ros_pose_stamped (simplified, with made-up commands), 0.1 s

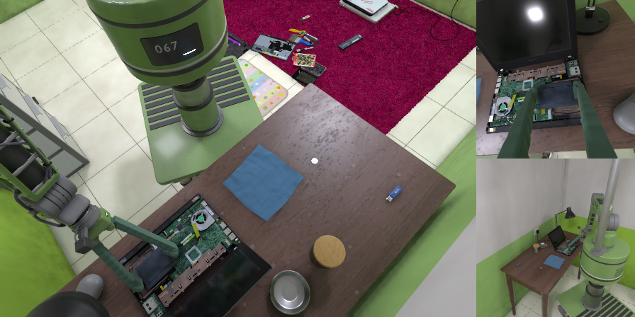R 653 -232 32, 49 32 -81, 42 -90 -10, 99. Camera 807 23 803, -44 6 -89, 30 95 -9
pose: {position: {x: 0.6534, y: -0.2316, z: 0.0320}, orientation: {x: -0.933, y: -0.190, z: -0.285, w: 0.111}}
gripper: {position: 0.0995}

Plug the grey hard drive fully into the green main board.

pose: {position: {x: 0.6533, y: -0.2305, z: 0.0316}, orientation: {x: -0.933, y: -0.190, z: -0.284, w: 0.114}}
gripper: {position: 0.0943}
